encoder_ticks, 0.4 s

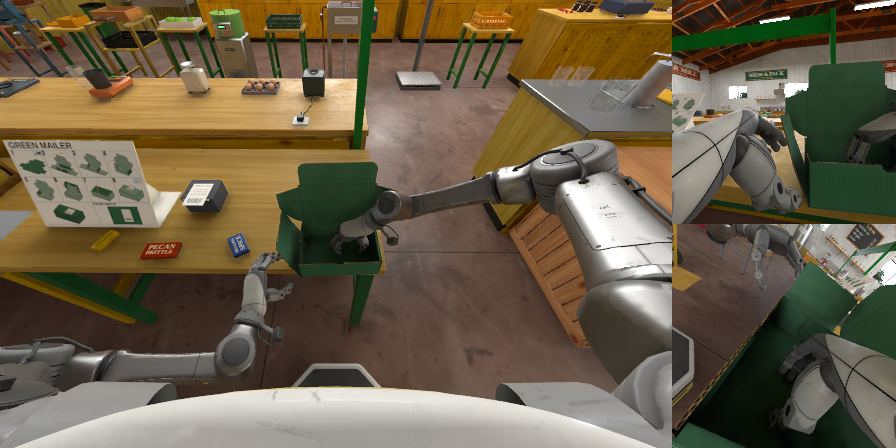R joints 73 44 -109 89 -51 20 115, 525 -44 818, 0 0 -100, 3 100 0, 51, tips 13 16 134, 25 84 135, 7 84 135, -12 85 131. L joints 14 53 -86 124 -65 -78 143, 413 147 884, 66 -42 -62, -75 -41 -52, 69, tips 12 -9 134, 24 -94 136, 7 -94 135, -11 -94 132. Torso joints 770. Base. Head 0 52. Camera 127 1 1463, 62 0 -78, 0 -100 0
2880,2550,812,3063,1469,2274,3356,51,13,16,134,25,84,135,7,84,135,-12,85,131,2203,2652,1073,3462,1305,1158,3674,69,12,-9,134,24,-94,136,7,-94,135,-11,-94,132,770,0,0,2048,2049,2634

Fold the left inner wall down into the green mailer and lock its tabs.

2871,2544,808,3054,1466,2271,3352,52,13,19,135,25,87,136,6,87,136,-12,85,131,2220,2590,1087,3455,1325,1137,3621,69,12,-8,134,25,-94,135,7,-94,135,-11,-94,132,769,0,0,2048,2050,2634
